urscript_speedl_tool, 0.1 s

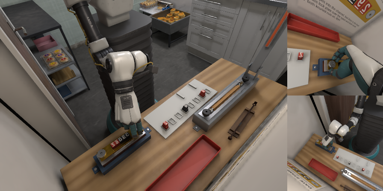R -62 472 293, 0 100 0, 18 0 -98, 30, tips 13 24 124, 23 69 125, 6 68 125, -10 43 56, -22 42 52. Base. Camera 551, -6 73 68, 100 8 0

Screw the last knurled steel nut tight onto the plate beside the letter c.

speedl(in_tool([-0.001, -0.002, -0.008, 0.01, -0.03, -1.91]), a=5)
rq_move(174)
set_thumb([0.000, 0.000, 0.000])
set_index([0.000, 0.009, 0.010])
set_middle([0.000, 0.000, 0.000])
set_ring([0.000, -0.020, -0.005])
set_little([0.010, -0.010, 0.025])
set_base([0.000, 0.000, 0.00])
